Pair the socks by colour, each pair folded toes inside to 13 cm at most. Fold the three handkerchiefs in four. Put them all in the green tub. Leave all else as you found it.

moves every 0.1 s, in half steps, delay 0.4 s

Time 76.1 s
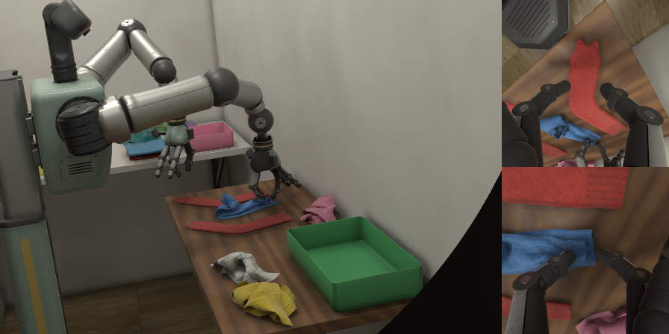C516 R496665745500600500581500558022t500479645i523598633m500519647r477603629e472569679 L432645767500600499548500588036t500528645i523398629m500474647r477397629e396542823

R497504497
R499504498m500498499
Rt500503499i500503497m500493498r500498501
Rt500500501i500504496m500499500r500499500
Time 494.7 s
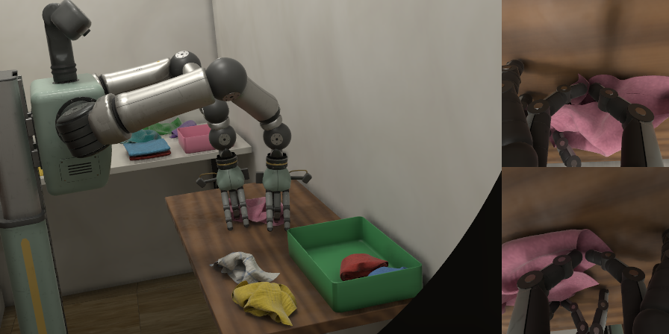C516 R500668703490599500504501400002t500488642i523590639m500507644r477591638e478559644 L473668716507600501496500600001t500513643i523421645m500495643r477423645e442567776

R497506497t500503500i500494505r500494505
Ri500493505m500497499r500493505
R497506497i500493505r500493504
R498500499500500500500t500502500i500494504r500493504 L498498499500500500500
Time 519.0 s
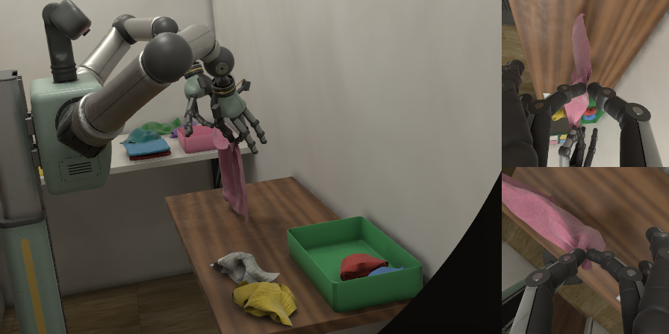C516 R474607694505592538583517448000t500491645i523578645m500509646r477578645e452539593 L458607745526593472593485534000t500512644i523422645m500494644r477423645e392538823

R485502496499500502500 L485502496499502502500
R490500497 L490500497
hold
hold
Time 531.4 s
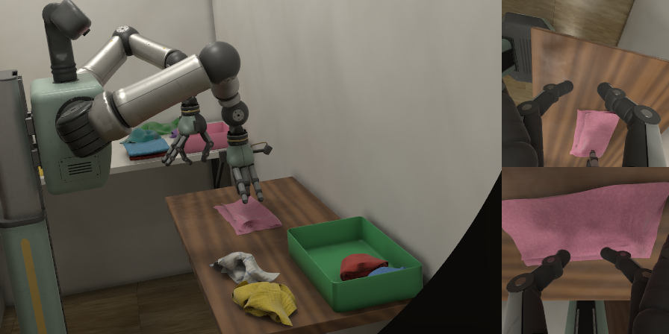C516 R478654719500600500530501405037t500472645i523598633m500527647r477602629e475551652 L442642782500600500592500538029t500524645i523399631m500477647r477398630e390547829

R499526502
R500514500
R499504498
hold
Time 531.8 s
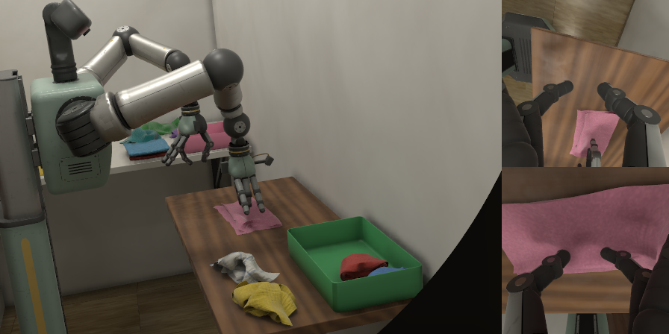C516 R478663720499600501530501405037t500472645i523598633m500527647r477602629e476557655 L442642782500600500592500538029t500524645i523399631m500477647r477398630e390547829

hold
hold
hold
R499502498
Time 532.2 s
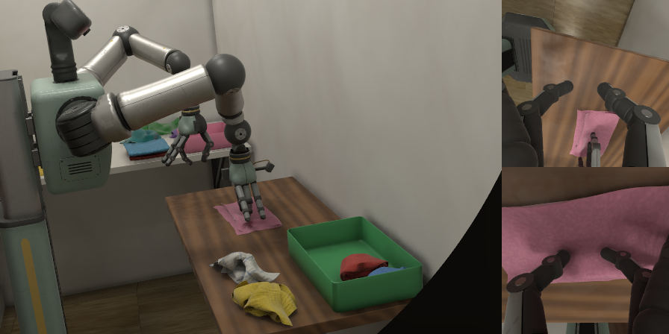C516 R478666721500600501530501405037t500472645i523598633m500527647r477602629e477558655 L442642782500600500592500538029t500524645i523399631m500477647r477398630e390547829

R499506498t500499500
R499506498
R499506498m500501500
R498506499
R498506499t500499500
R499506498500500500500m500502501
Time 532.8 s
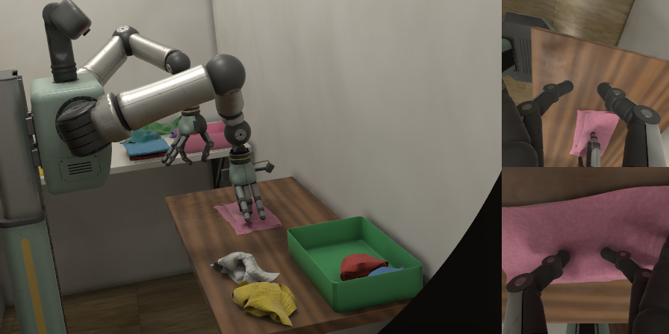C516 R478667720500600501530501405037t500472645i523598633m500527647r477602629e477559655 L442642782500600500592500538029t500524645i523399631m500477647r477398630e390547829

hold
Rt500498500
Rt500497500m500503501
hold
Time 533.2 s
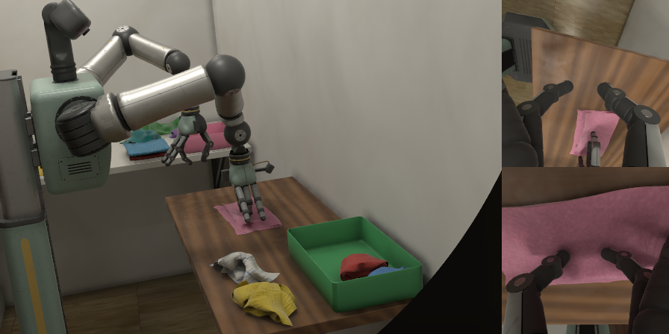C516 R478667721500600500530500405038t500471645i523598633m500527646r477602629e477559656 L442642782500600500592500538029t500524645i523399631m500477647r477398630e390547829

hold
Rt500498501m500504502
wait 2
Rt500502500m500499501
Rt500505500m500496500
hold
Rt500505500m500496500
R499506498t500505500m500496501
Rt500505500
Rt500505500m500496500
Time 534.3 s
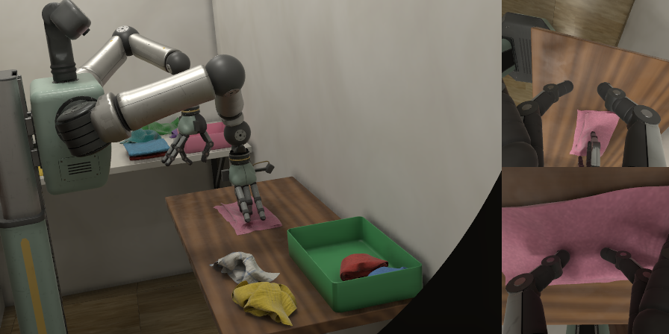C516 R478667721500600500530500405035t500473645i523598633m500525646r477602629e477559656 L442642782500600500592500538029t500524645i523399631m500477647r477398630e390547829

Rt500505500m500496500
Rt500505500m500496500
Rm500496500
Rt500504500
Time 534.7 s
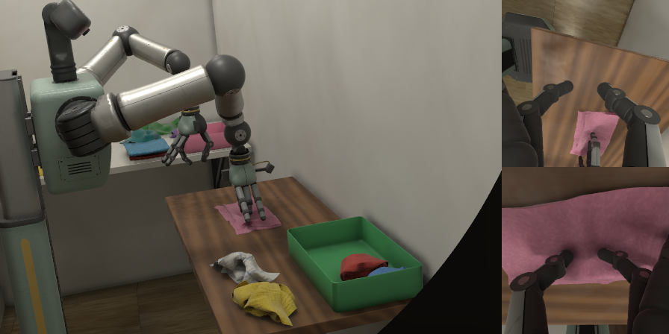C516 R478667721500600500530500405027t500477645i523598633m500522646r477602629e477559656 L442642782500600500592500538029t500524645i523399631m500477647r477398630e390547829

Rt500504500m500497501
Rt500504501m500497501
R497508495t500504501m500497501
R497508497t500504500m500496500
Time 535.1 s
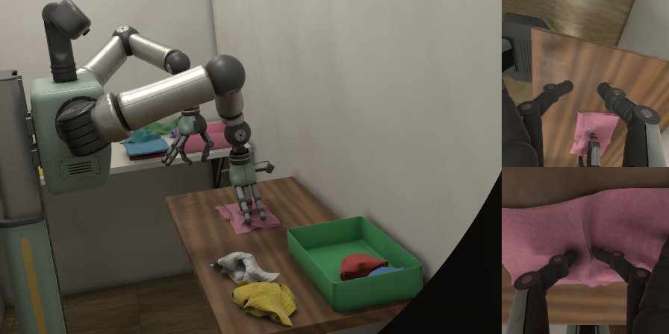C516 R478667721500600501530501405019t500481645i523598633m500518646r477602629e477559656 L442642782500600500592500538029t500524645i523399631m500477647r477398630e390547829

Rt500505500m500496500
R499506496t500505500m500496500
Rt500499500m500496500
Rt500499500m500495500
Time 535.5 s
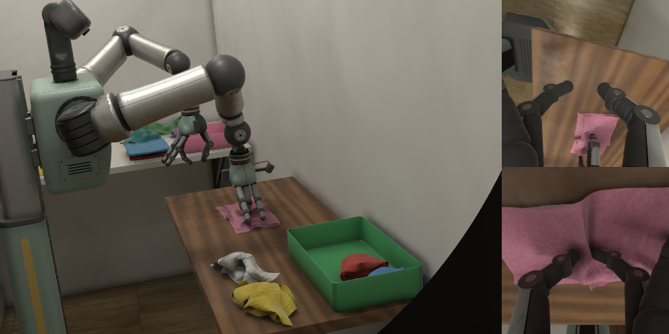C516 R478667721500600501530501405011t500485645i523598633m500515646r477602629e477559655 L442642782500600500592500538029t500524645i523399631m500477647r477398630e390547829

Rm500495500
Rt500501500m500499500
Rt500505499i500504497m500495498r500499502
Rt500509497i500501499m500490496r500497503
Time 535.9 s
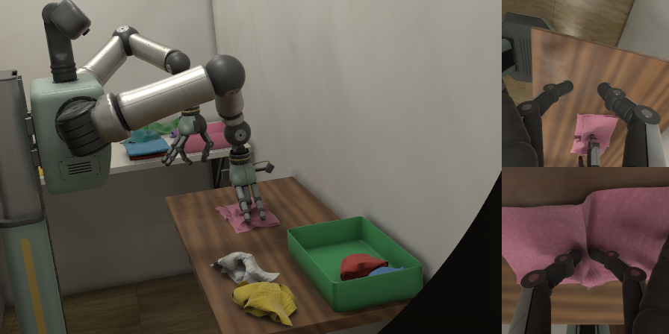C516 R478667721500600501530501405008t500486645i523598633m500512647r477602629e477559655 L442642782500600500592500538029t500524645i523399631m500477647r477398630e390547829

Rt500509497i500496503m500488495r500494505
Rt500508497i500494505r500494505
R497506495i500494505m500491496r500494505
Ri500493505r500494505
Rr500493505
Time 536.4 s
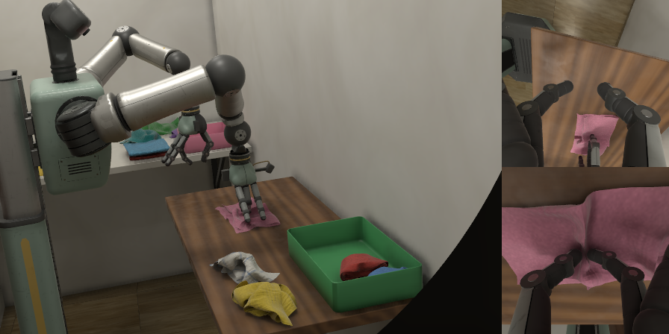C516 R478667721500600501530501405001t500489644i523599633m500508645r477601631e477559656 L442642782500600500592500538029t500524645i523399631m500477647r477398630e390547829

R499508496r500493504
Ri500497502r500494504
Ri500497502r500494504
Ri500497502r500494503
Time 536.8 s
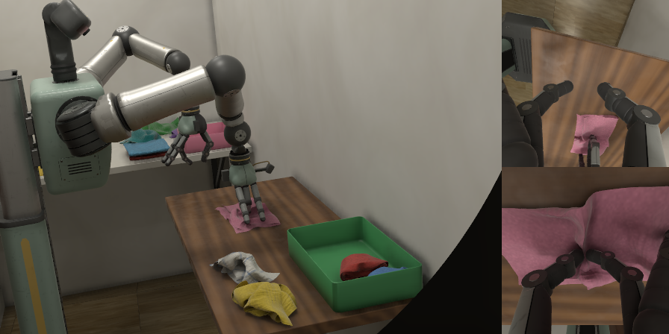C516 R478667721500600501530501405001t500490644i523591639m500508645r477594637e477559655 L442642782500600500592500538029t500524645i523399631m500477647r477398630e390547829

Rr500497501
Rr500499501
Rr500496502
Ri500500499r500497501
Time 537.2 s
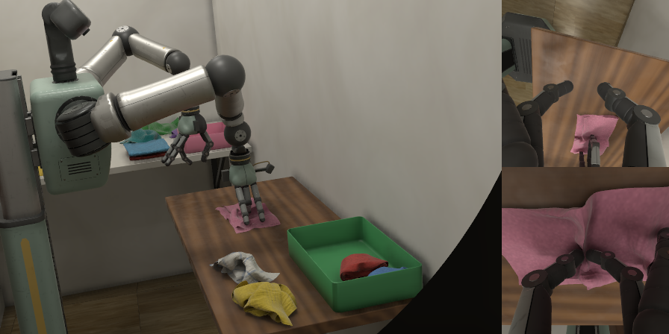C516 R478667721500600501530501405000t500490644i523587641m500508645r477586642e477559655 L442642782500600500592500538029t500524645i523399631m500477647r477398630e390547829

Rr500501499
Ri500499500r500499500
Ri500495502r500497501
R497506495i500494503
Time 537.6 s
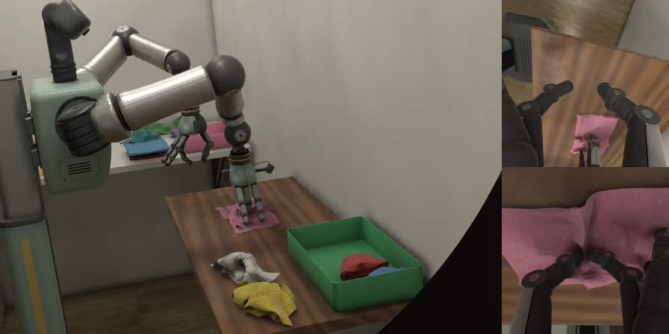C516 R478667721500600501530501405000t500490644i523586642m500508645r477581644e477559655 L442642782500600500592500538029t500524645i523399631m500477647r477398630e390547829

R497500495i500494503
R499494496
R499482498
R498472499
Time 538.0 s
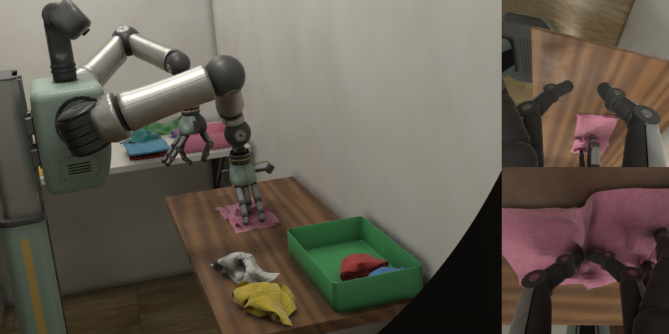C516 R478667721500600501530501405000t500490644i523582643m500508645r477579644e477559655 L442642782500600500592500538029t500524645i523399631m500477647r477398630e390547829

R496466499
R497462497
R499458498
R499458498
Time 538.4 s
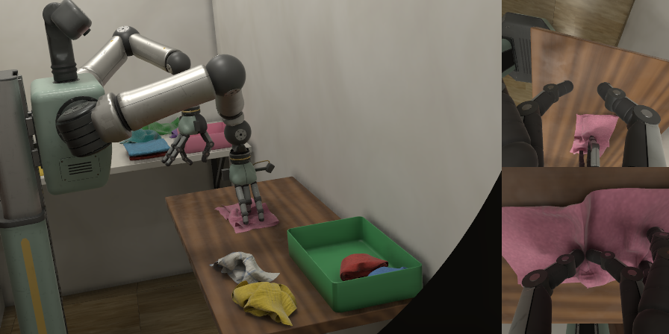C516 R478664721500600501530501405000t500490644i523578645m500508645r477578645e476557655 L442642782500600500592500538029t500524645i523399631m500477647r477398630e390547829

R499456498
R500452500
R499452498500504500500
R499454498500510500500
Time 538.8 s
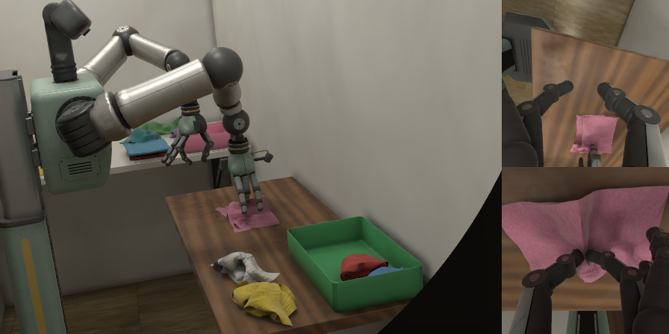C516 R478657720500600500530500405000t500490644i523578645m500508645r477578645e475552653 L442642782500600500592500538029t500524645i523399631m500477647r477398630e390547829

R501454496500512500500
R503456495499512502500
R503458495499512502500
R503460495498510499500
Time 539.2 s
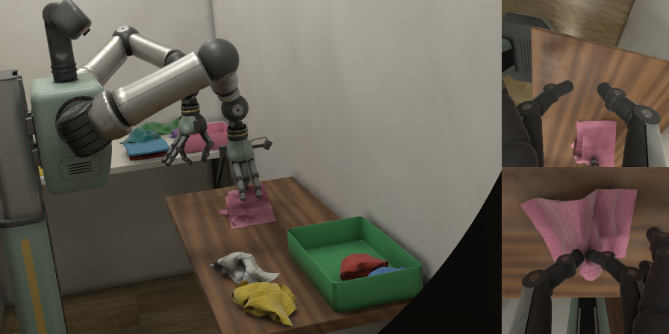C516 R478647720500600500528500404000t500490644i523578645m500508645r477578645e473547651 L442642782500600500592500538029t500524645i523399631m500477647r477398630e390547829

R503464495498510499500
R502468494500508500500e486472498
R502474494500506500500e484470500
R501478496500504500500e485476502
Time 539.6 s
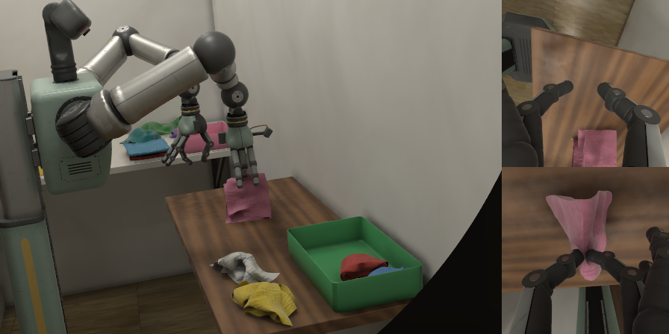C516 R479638720500600500519500402000t500490644i523578645m500508645r477578645e472543650 L442642782500600500592500538029t500524645i523399631m500477647r477398630e390547829

R501486498500504500500e491488502
Re498496501
R499500498500500500500
hold
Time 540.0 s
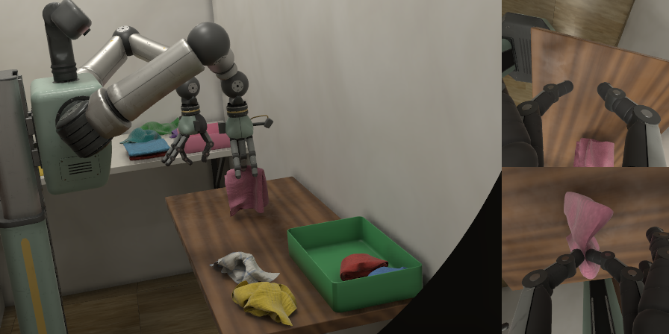C516 R480632719500600499514499401000t500490644i523578645m500508645r477578645e468537649 L442642782500600500592500538029t500524645i523399631m500477647r477398630e390547829

hold
hold
hold
hold
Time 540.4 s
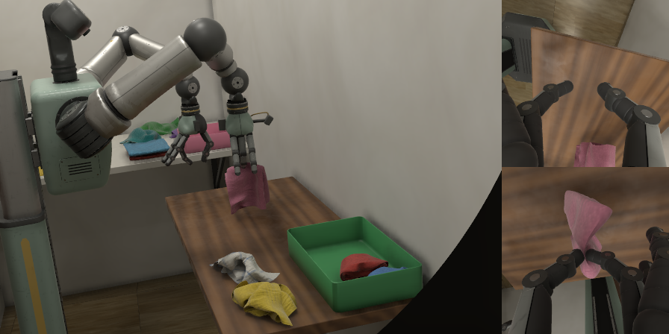C516 R480631719500600499512499401000t500490644i523578645m500508645r477578645e468536649 L442642782500600500592500538029t500524645i523399631m500477647r477398630e390547829

hold
hold
hold
hold
